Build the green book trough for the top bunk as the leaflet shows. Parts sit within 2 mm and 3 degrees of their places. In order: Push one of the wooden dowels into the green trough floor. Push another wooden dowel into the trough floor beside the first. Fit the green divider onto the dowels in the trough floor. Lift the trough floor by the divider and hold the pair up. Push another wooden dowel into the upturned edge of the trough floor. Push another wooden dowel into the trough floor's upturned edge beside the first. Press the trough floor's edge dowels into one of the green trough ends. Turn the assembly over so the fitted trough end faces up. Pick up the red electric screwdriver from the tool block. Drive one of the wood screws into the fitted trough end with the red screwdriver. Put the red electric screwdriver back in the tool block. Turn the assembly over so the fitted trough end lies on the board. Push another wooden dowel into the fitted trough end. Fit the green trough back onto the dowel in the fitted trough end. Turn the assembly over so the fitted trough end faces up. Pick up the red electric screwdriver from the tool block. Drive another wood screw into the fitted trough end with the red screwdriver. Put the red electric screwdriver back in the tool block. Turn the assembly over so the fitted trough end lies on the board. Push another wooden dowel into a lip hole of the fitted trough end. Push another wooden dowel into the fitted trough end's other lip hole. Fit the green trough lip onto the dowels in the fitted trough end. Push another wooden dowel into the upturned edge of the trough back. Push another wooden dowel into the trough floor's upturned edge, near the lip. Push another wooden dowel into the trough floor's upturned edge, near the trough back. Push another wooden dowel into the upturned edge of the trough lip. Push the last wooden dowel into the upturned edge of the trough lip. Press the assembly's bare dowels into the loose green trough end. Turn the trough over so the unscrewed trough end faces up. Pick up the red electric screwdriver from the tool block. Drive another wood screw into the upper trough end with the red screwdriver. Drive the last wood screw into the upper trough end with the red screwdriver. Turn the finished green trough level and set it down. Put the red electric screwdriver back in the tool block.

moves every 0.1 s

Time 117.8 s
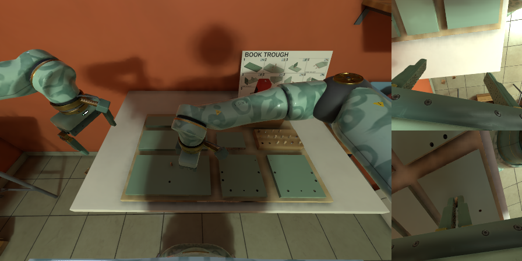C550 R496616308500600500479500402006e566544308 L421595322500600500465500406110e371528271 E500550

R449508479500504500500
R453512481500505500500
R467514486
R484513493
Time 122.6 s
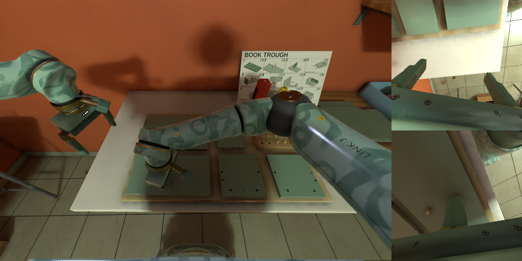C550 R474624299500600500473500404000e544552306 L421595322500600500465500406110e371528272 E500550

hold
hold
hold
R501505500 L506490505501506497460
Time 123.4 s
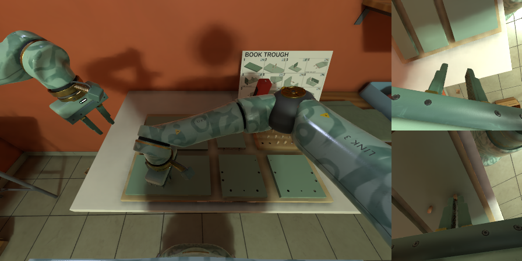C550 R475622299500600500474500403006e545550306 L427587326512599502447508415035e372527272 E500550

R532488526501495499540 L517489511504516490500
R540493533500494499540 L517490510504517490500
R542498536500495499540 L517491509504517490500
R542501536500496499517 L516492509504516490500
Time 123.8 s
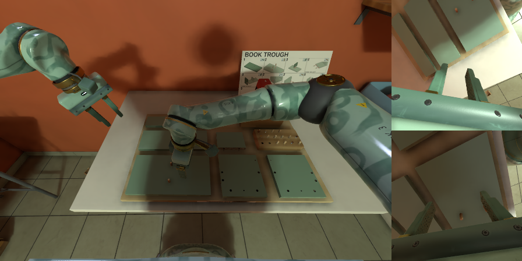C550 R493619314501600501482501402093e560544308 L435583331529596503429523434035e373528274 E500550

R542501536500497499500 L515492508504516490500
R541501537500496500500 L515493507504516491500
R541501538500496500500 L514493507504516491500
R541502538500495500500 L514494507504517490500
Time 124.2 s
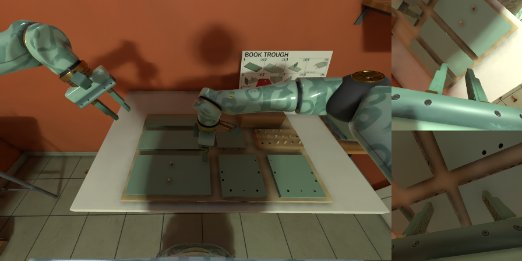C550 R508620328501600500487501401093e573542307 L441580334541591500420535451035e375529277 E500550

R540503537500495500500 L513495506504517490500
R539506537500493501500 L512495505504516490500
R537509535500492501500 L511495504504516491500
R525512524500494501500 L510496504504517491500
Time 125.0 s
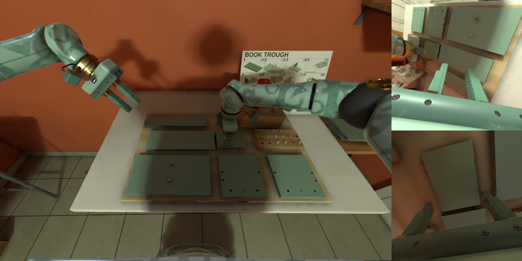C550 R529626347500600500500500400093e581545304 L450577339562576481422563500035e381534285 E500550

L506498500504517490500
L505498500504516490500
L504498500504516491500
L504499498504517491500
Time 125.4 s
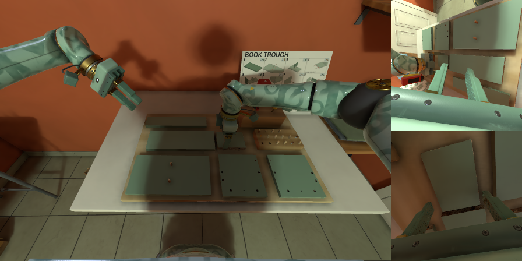C550 R529626347500600500500500400093e581545304 L452576339566569469435573522035e386536289 E500550

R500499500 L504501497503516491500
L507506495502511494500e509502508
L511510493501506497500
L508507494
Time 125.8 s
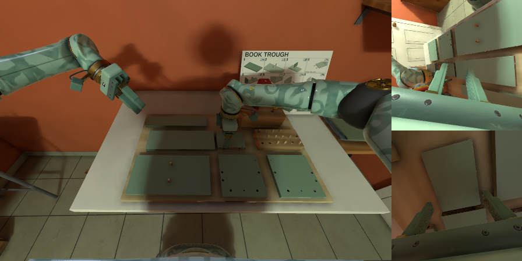C550 R529626347500600500500500400093e581545304 L455579336566564461445577532035e389537292 E500550

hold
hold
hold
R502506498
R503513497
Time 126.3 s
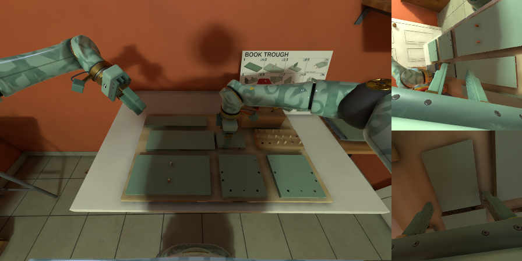C550 R529627347500600500500500400093e581545304 L455579336566564461445577532035e389538292 E500550

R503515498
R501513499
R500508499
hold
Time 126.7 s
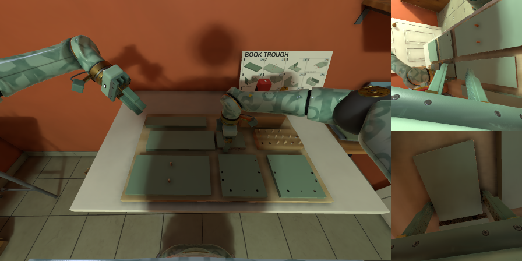C550 R529632346500600500500500400093e581548304 L455579336566564461445577532035e389538292 E500550

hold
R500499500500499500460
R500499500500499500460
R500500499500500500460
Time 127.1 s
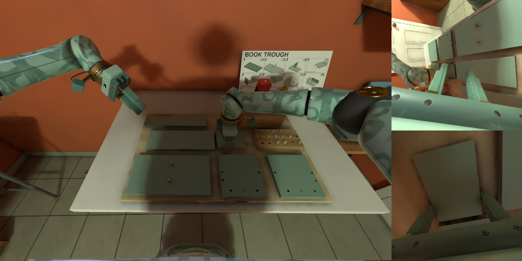C550 R529633346500600500500500400082e581548304 L455579336566564461445577532035e389538292 E500550

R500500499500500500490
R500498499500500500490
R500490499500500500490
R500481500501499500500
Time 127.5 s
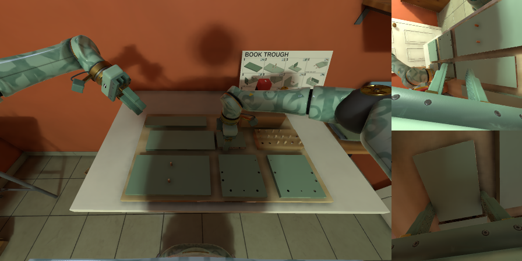C550 R529631346500600500500500400083e581548304 L455579336566564461445577532035e389538292 E500550

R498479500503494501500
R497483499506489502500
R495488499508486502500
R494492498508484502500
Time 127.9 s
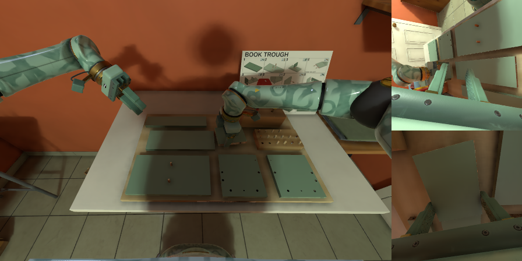C550 R528624346496600509517510402083e585543303 L455579336566564461445577532035e389538292 E500550

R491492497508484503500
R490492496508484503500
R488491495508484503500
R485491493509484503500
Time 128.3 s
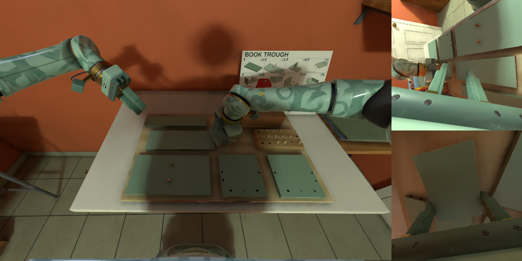C550 R523621344489597519539522411083e589541302 L455579336566564461445577532035e389538292 E500550

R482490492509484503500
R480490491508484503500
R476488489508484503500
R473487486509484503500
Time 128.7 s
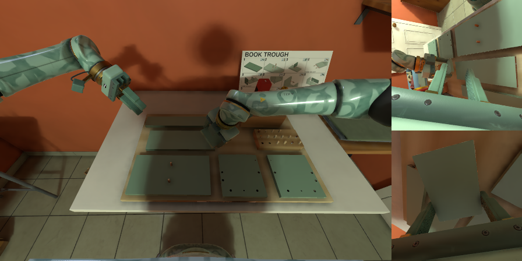C550 R515617341480594527556533424083e589540302 L455579336566564461445577532035e389538292 E500550

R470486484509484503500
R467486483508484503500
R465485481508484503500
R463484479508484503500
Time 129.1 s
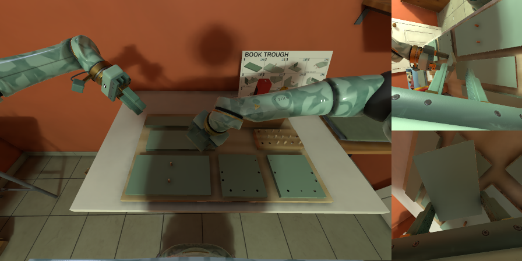C550 R499610333467589533571546447083e586539303 L455579336566564461445577532035e389538292 E500550

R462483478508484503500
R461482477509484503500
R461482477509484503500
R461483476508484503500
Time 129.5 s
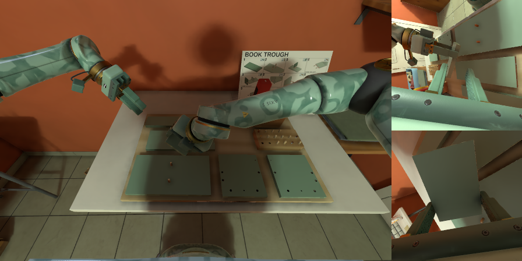C550 R482603323456583534579554472083e577536306 L455579336566564461445577532035e389538292 E500550

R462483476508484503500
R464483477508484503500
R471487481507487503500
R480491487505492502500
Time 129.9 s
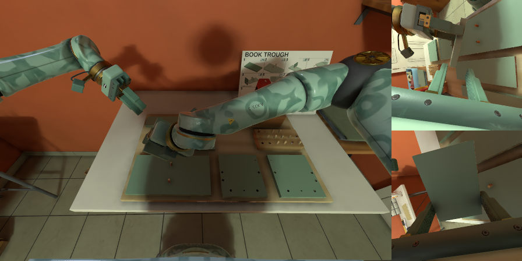C550 R468597315445577533580559494083e568534308 L455579336566564461445577532035e389538292 E500550

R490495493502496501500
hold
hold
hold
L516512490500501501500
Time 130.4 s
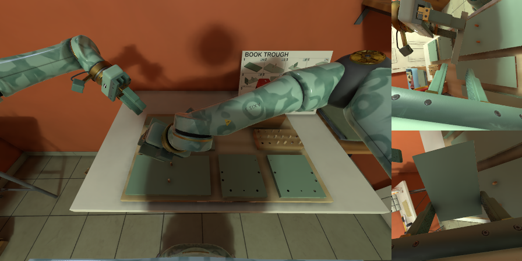C550 R466596314444577532580560496083e566534308 L455579336566564461445577532035e389538292 E500550

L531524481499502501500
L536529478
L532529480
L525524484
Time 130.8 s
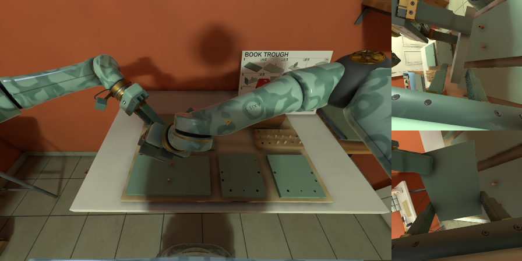C550 R466596314444577532580560496083e566534308 L469591328565564460444576533035e391544293 E500550

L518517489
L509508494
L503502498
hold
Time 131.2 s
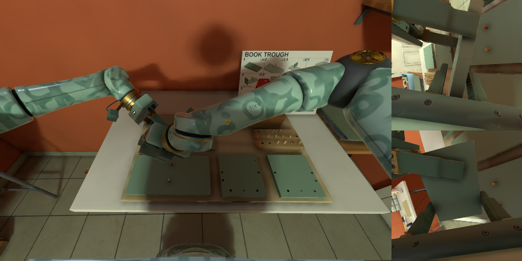C550 R466596314444577532580560496083e566534308 L474595325565564460445577533035e392547293 E500550

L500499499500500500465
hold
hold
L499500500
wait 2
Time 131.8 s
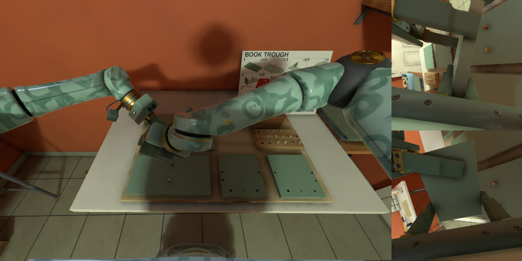C550 R466596314445577532580560496083e566534308 L474595325565564460444577532015e392547293 E500550

hold
R501499499501500500510
hold
hold
L501499499
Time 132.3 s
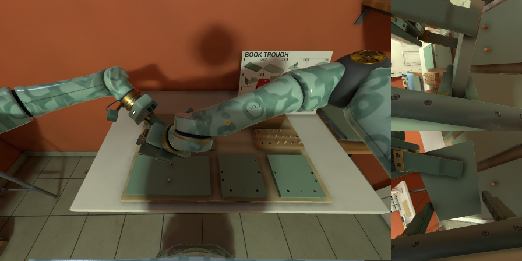C550 R467596314445577533580559497093e566534308 L473595325565564460445577533015e392547293 E500550

R505493496
R514480491
R516478490 L500498499500498504500
R510488494 L499498500499496511500
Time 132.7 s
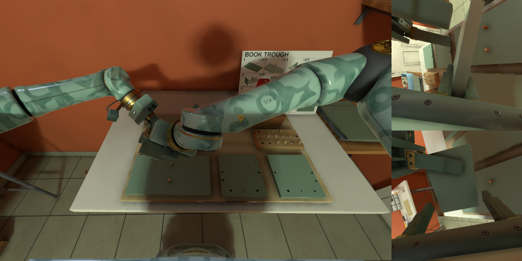C550 R471590311444576533580560497093e570530307 L474595325564566460443575532015e392546293 E500550

L498499500498495516500
L497501500498494517500
L498503500498494517500
L498504499498494517500
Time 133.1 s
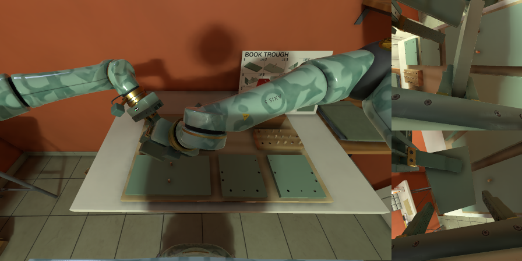C550 R472589311445577533580560497093e571529307 L473596326550578463424560524015e394540296 E500550

R500499499 L498506500498494518500
L498508499498494518500
L499509498498494518500
L499511496498494517500
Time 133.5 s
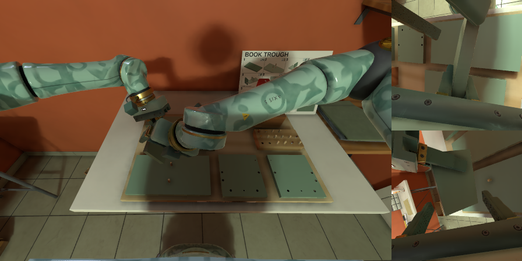C550 R471589311445577533580560497093e571529307 L472599325531588465409539515015e400535299 E500550

L500515493498494517500
L502518489498494518500
R501501495499500496460 L504522482498494518500
R504504487499500490460 L507527476498494517500
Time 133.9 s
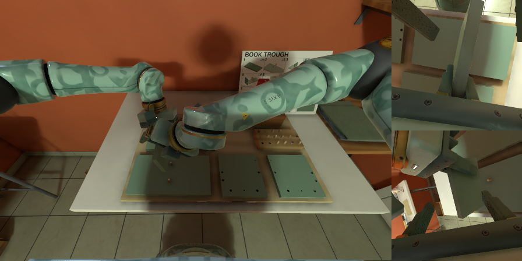C550 R472589311445577533581559497092e570528307 L472606322513592464402517507015e409534303 E500550

R506505484499500485460 L506527477498495514500
R507505487499500483483 L503521486499497508500
R506503492500500482500 L502512494500499503500
R504501495501500483500 L501505498
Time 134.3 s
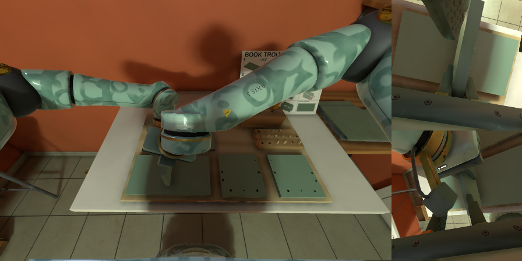C550 R474591305466589531593537496035e559519306 L474617314500593463400500501015e414538305 E500550

R503500494501500483500 L500500499
R503499493502499483500
R502501490503499483500
R502504485504499484500
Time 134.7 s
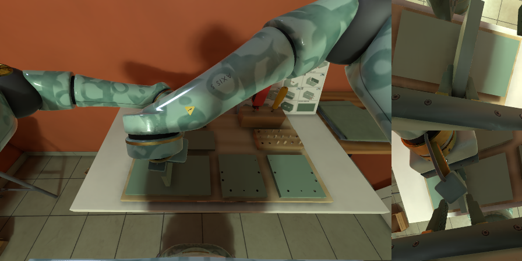C550 R475592302488593534599513498035e545511303 L474617314500593463400500501015e414538305 E500550

R502509485504499487500
R501514490503499492500
R501513496
R500507499 L500500500499500500500
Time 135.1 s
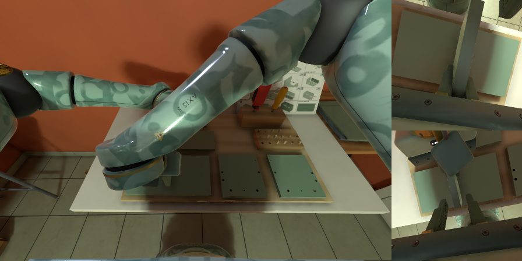C550 R476597298500593538600500500035e535510300 L474617314500593463400500501015e414538305 E500550

R500502499500500500500
hold
R500499500
R499507502 L500500499
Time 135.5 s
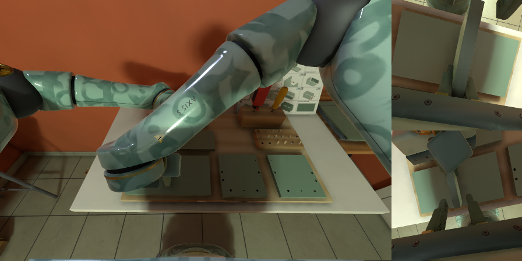C550 R476597298500593538600500500035e535511300 L474617314500593462400500501015e414538305 E500550

R498523505500501501500 L500503499500501501500
R497533506 L500505499
R499532506 L500505499500501501500
R500528504 L500505499
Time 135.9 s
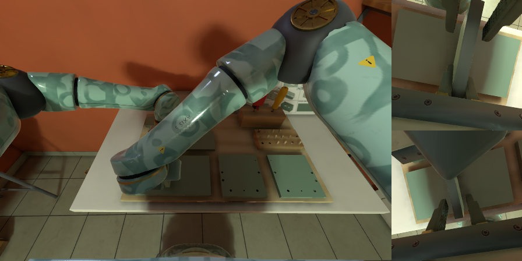C550 R475607300500593538600501499035e532518301 L474619314498593462400499502015e415539305 E500550

R500527503 L500505499
R500524502e497522503 L500504500
R500518501e498517502
R500511501 L500503499
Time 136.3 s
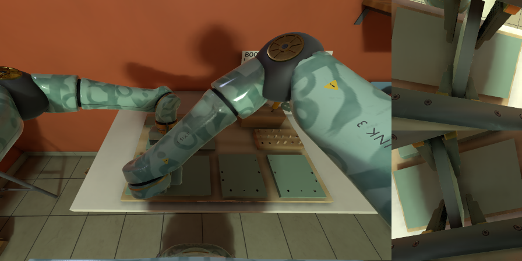C550 R475619302500593538600501499035e530526302 L474620314498592462400499502015e416540306 E500550

hold
hold
hold
hold
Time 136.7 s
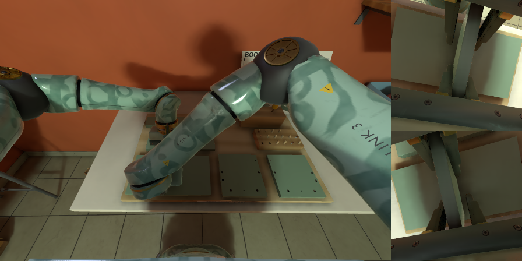C550 R475620302500593538600501499035e530527302 L474620314498592462400499502015e416540306 E500550

R501500500500501500465
hold
R500499500500500500500
hold
R500501500 L500504499
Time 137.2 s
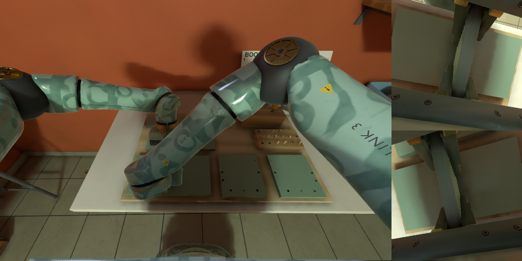C550 R475621302500593538600501499015e530527302 L474620314498593462400499502015e416540306 E500550

R500506500 L500509499
R500511500 L500514499
R500513500e499513501 L500517499
R500516500e501518502 L500519500
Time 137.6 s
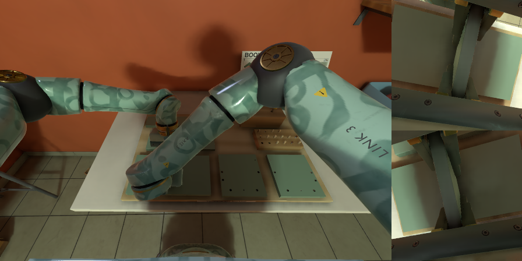C550 R475623302500593538600500499015e530530303 L474623315498593462400499502015e416542306 E500550

R500518500e501521502 L499522500
R500519500e502519502 L499522500
hold
hold
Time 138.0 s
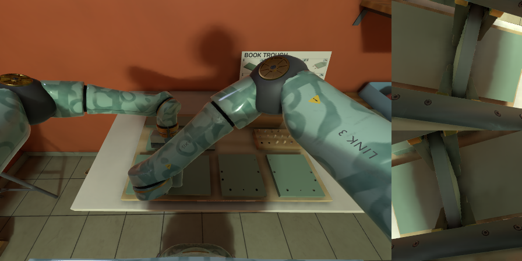C550 R475625303500593538600500499015e531534304 L474625315498593462400499502015e417543307 E500550

R500514500
hold
hold
hold
hold
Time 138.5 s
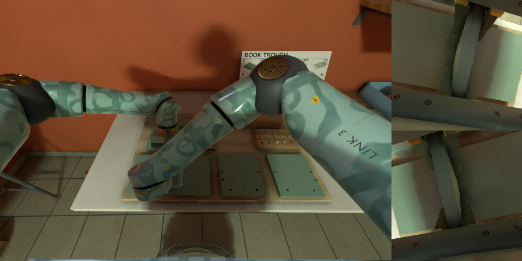C550 R475625303500592538600500499015e530534304 L474625315498593463400499502015e417543307 E500550

hold
R500506499 L500508500
R500500499499500500517 L500500500500500500517
R501499499 L500499500
R500498499 L500498499
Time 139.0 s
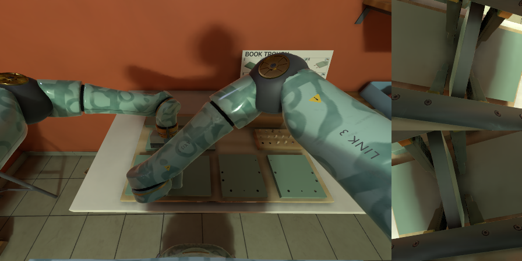C550 R475625301501593538600500499032e530533303 L474624314499593463400499502032e416542305 E500550

hold
R500496499
R500479498
R500459495
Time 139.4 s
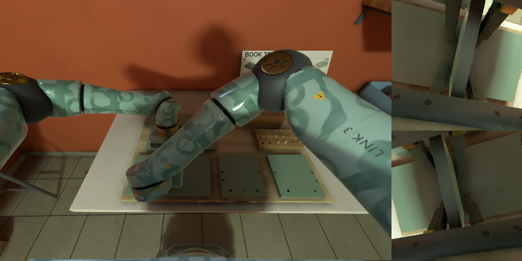C550 R475621301500593537600500499032e531530303 L474624314499593463400499502032e416542305 E500550

R501449492
R504451493500501500485
R518466502497505501500
R535482511494509501500
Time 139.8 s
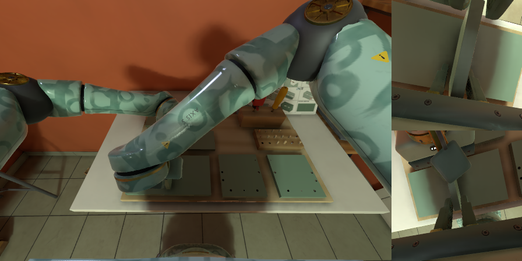C550 R478602300501593536600501496017e538516303 L474624314499593463400499502032e417542306 E500550

R546493517492510502500e554500510
R549498518492511502500e558504508 Le503497501
R548502519492511501500e555505503
R547504520493510501500e553506499 L500500499501500501500
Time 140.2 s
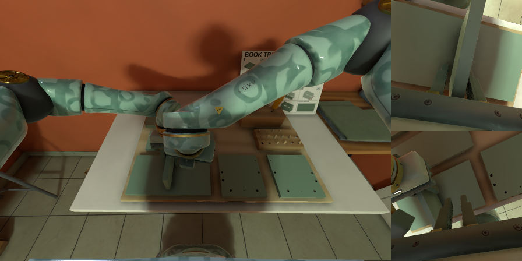C550 R498601308503597525598502480017e561517306 L474625314498593463400499502032e417542306 E500550

R547506521494509501500 L500502495506500500500
R547507522494508501500 L500505493512500500500
R546506524495507501500 L499503493515500500500
R546509522496507501500 L499503490515500500500
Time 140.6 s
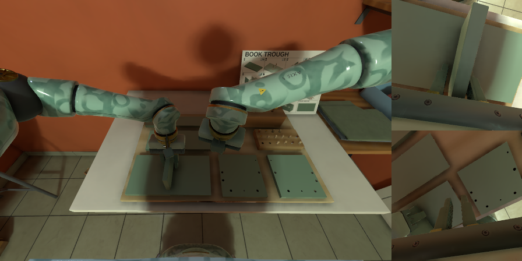C550 R518603317503599516595502469017e583519302 L474625312498597477400498502032e413540305 E500550

R545509523496506501500 L500503491515500499500
R545509524496506501500 L500503492514500499500
R545509524497505500500 L499503494511500499500
R545509524497505500500 L500502495508500500468
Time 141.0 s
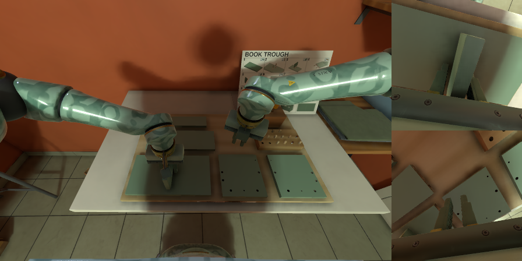C550 R538607327502599510592502460017e597523296 L474627309500600497400500501032e410538304 E500550

R545509524497504501500 L500501497504500500500
R545509524498504501500
R546509523498504501500
R545509523497503501500
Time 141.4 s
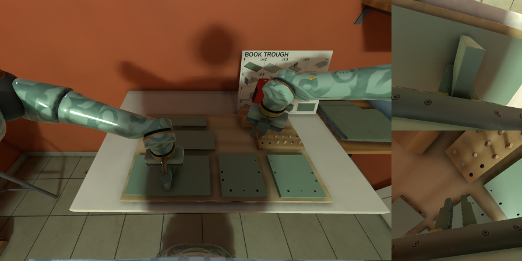C550 R557611337501600505589501455017e606526291 L474627308500600500400500501015e410538304 E500550

R544510523497504501500
R541513521497504501500 L500499499
R528514514497503500500 L500496499
R513513507 L500493499
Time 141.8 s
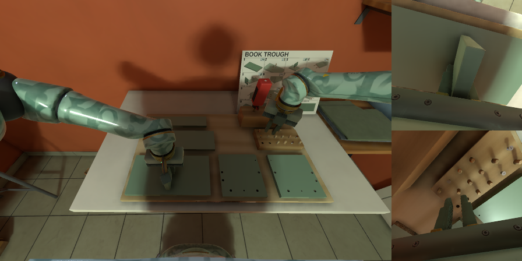C550 R574617345500600500587500450017e609531289 L474626308500600500400500501015e410538303 E500550

R503507502500501500500 L500493500
hold
R500500499
L500496499
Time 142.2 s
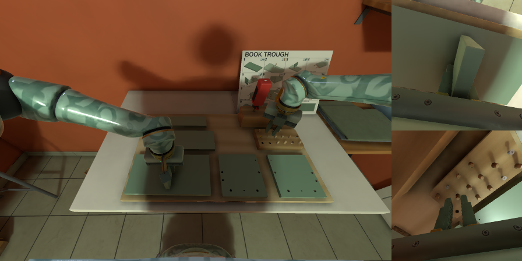C550 R575619346500600500586500450017e608532290 L474625308500600500400500501015e410537303 E500550

hold
hold
hold
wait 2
R499499499
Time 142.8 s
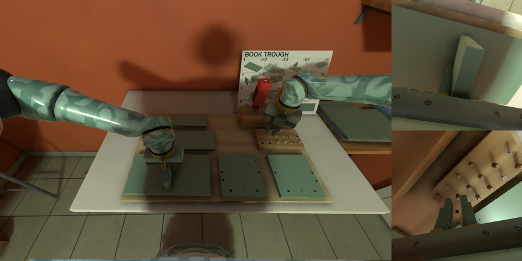C550 R575619346500600500586500450017e608532290 L474625308500600500400500501015e409537303 E500550

hold
hold
hold
L506481496497495495500
L512464493495491491500
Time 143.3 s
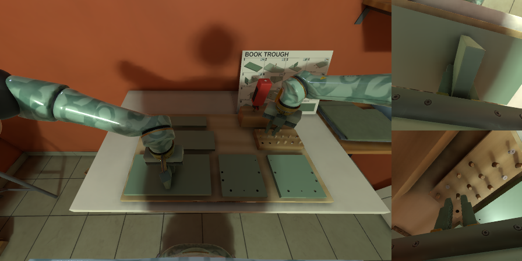C550 R575619346500600500586500450017e608532290 L475622307503600498400503499015e408537303 E500550

L513461492493488489500
L513468492492487489500
L511474495491486490500
L510477496490486491500
